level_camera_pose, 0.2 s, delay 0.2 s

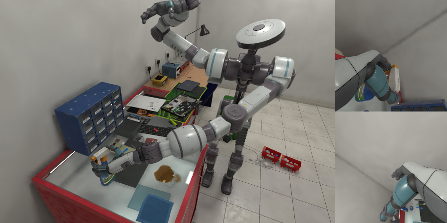R -45 137 1013, -26 31 -91, -94 12 31, 119, tips 21 -14 152, 30 130 154, 6 130 155. L -302 699 645, -83 17 52, 47 -27 84, 81, tips 21 -3 153, 30 -100 155, 6 -107 154. Camera 893, 1 56 83, 100 -2 0
R489534503474531409406512531119t500500500i500500500m500500500 L425675411417517552547473584081t500500500i500500500m500500500

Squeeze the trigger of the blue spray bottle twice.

L425675412417517553547470583023t503453494i499526495m500514498
